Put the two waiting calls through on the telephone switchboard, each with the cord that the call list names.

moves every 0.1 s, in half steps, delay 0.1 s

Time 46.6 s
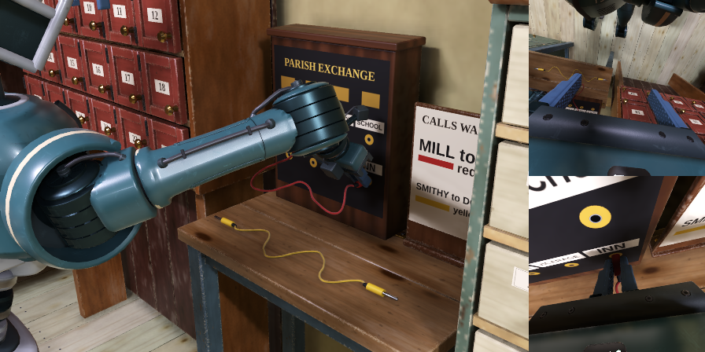C522 R545618532550573546568499427013e513555435 L419524520501600500433500574110e356506538

R498500500
R496500498
R496500498
hold
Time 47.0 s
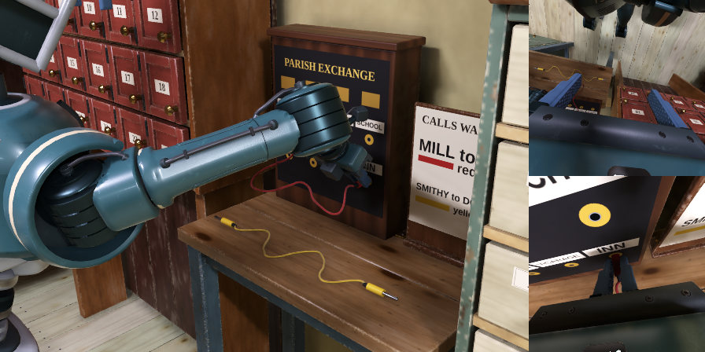C522 R545618532551572547569500427013e513555434 L420525521501600500433500574110e356506538

hold
R500500500
hold
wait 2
R498500498500500500510
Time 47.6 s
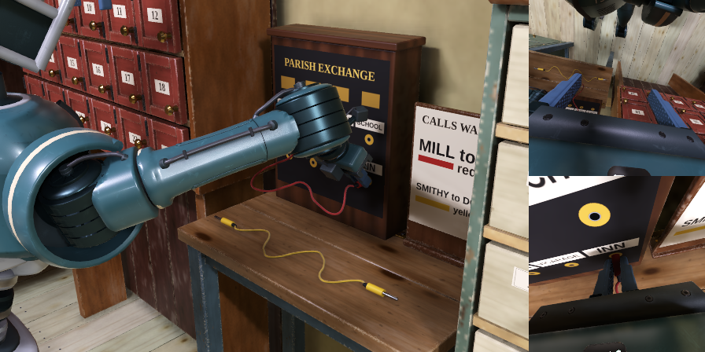C522 R545618532551572547569500427013e513555434 L419524520501600500433500574110e356506538

R498500498500500500507
hold
R502498500
R498496498500500500516
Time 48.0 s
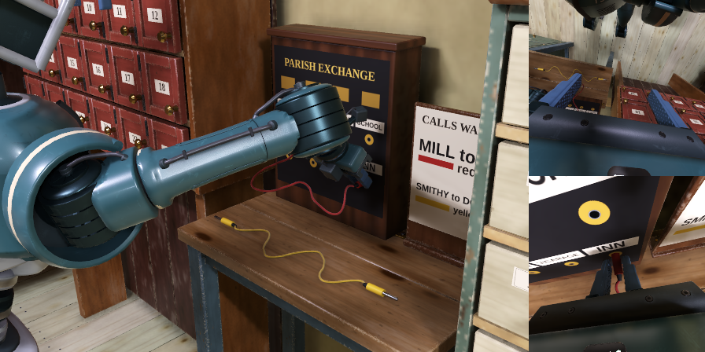C522 R545618532550572547569500427020e513555433 L419524520501600500433500574110e356506538

R489492493500496500500
R479484483500492500500
R464472474500484500500
R448464468500478500500
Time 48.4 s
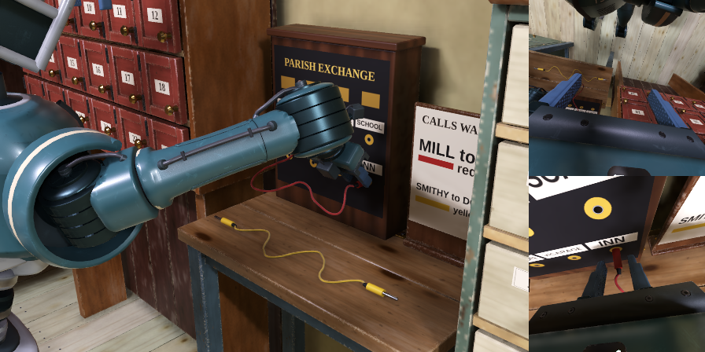C522 R542615529549572550572500430036e514554430 L419525521501600500433500574110e356506538

R429458463500470500500e493476432
R415460464500466500500e491478432
R406466470500464500500e492488440
R400476479500462502500e491490455
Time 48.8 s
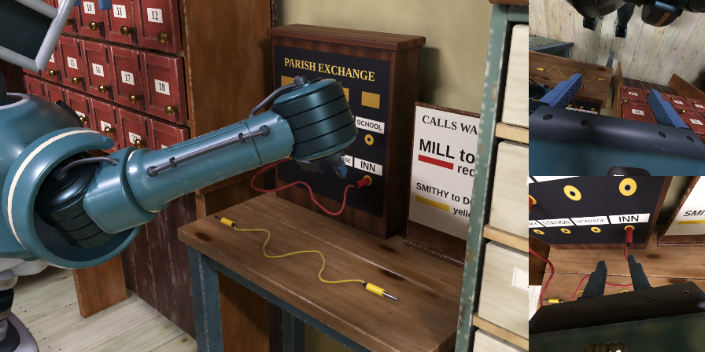C522 R526607521537572559585500448036e513550417 L419524520501600500433500574110e356506538

R399486489500460502500
R400494497500462500500
R398504503498462500500
R403512511500462500500
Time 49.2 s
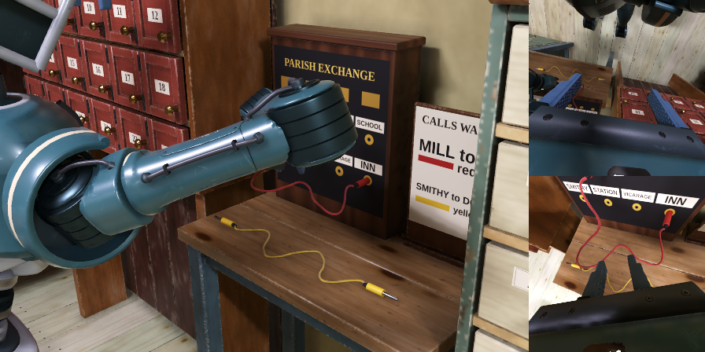C522 R504604518519572567596499474036e512549409 L419524520501600500433500574110e356506538

R405520517500462500500e504498524
R409524522500462502500e503496538
R416530528500462502500
R424536533500462500500
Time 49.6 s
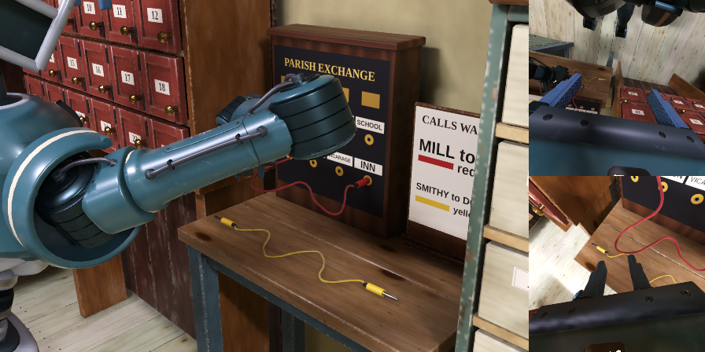C522 R484608521499572569600500502036e512548414 L419524520501600500433500574110e356506538

R432540537500462500500
R441542542500462500500e501510566
R451546545500462500500
R463548547500460500500
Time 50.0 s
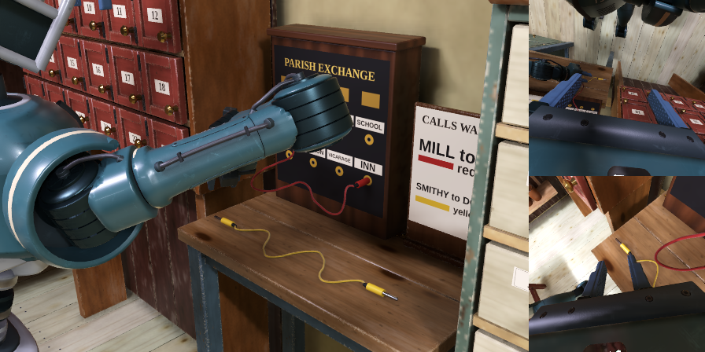C522 R471616528482572567597500526036e513551427 L419525520501600500433500574110e356506538

R477550548500462500500
R491548551500462500500
R505546550500462500500
R515540543500466500500
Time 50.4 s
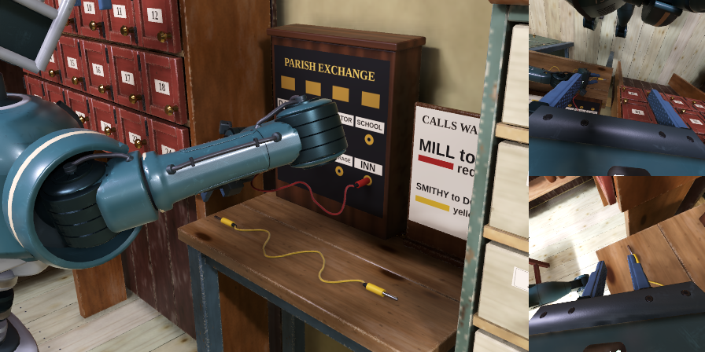C522 R466627540462572558584500555036e513561440 L419524520501600500433500574110e356506538

R521534537500472500500
R520524527502480500500
R517516517502486500500
R511508509500492500500
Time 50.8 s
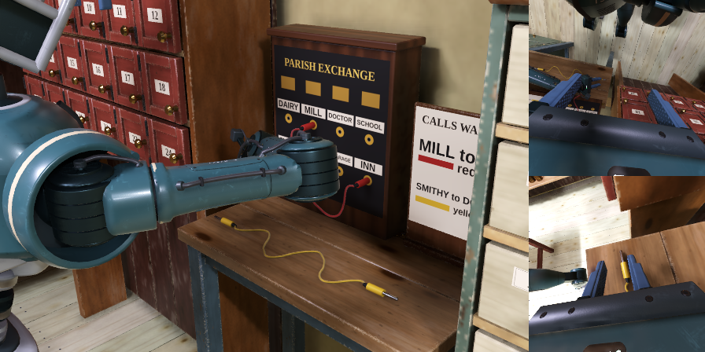C522 R469633547453572551573500568036e513577447 L419524521501600500433500574110e356506538

R504502506
hold
hold
R502510498
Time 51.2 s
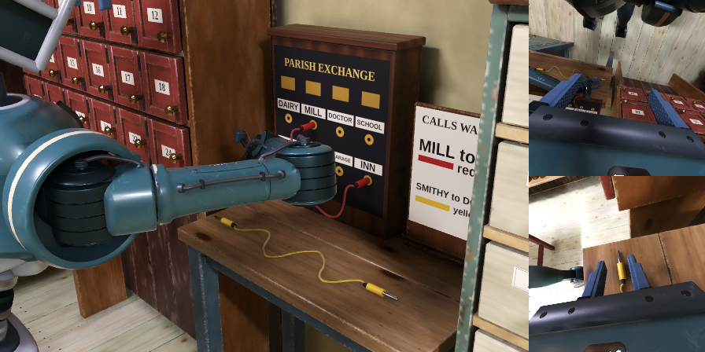C522 R471634548451572549571500571036e512580449 L419524520501600500433500574110e356506538

R506522496
R506538496
R504544498
R500544500
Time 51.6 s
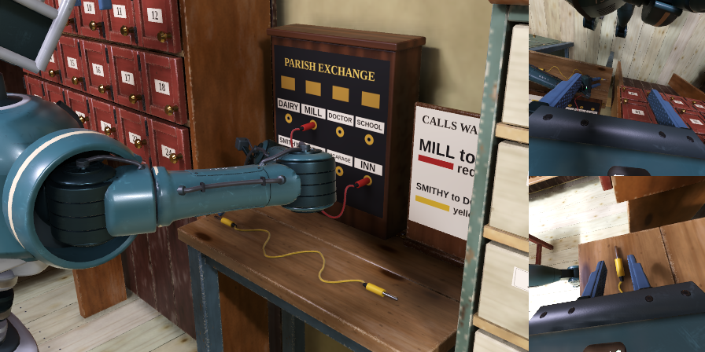C522 R471639548451572549571500571036e512582448 L419524520501600500433500574110e356506538

R500534500
R500524500
R500514500
hold
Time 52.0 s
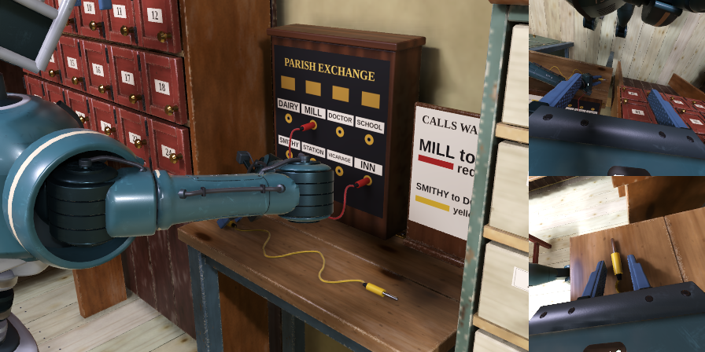C522 R472647548451572549571500571036e511587449 L419524520501600500433500574110e356506538

hold
R500502500
hold
R500502500500500500465
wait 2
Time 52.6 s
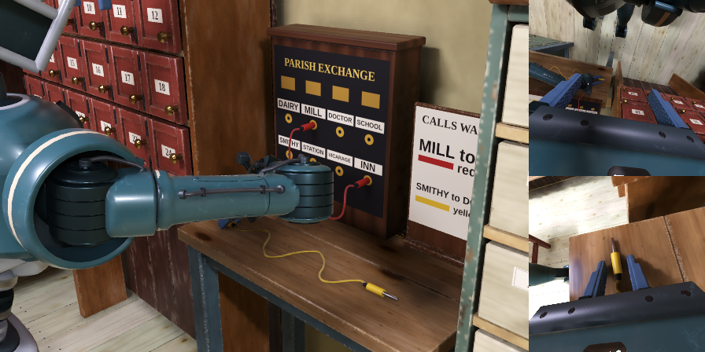C522 R472647548451572550571499571029e511587449 L419525520501600500433500574110e356506538

hold
hold
hold
hold
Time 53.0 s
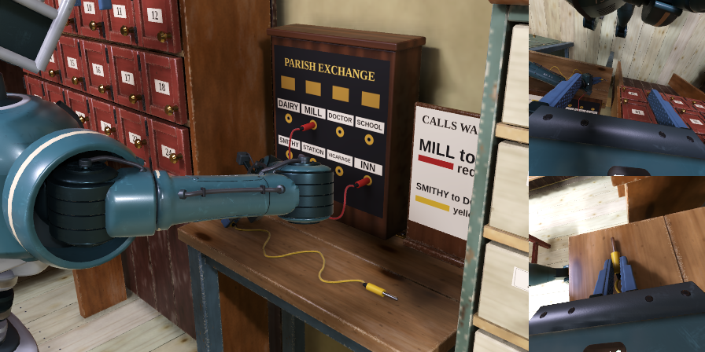C522 R472647548451572550571499571012e511587449 L419524520501600500433500574110e356506538

R498492500
R500480500
R504458502500506500500
R506446504500512500500
R509446507500524500500
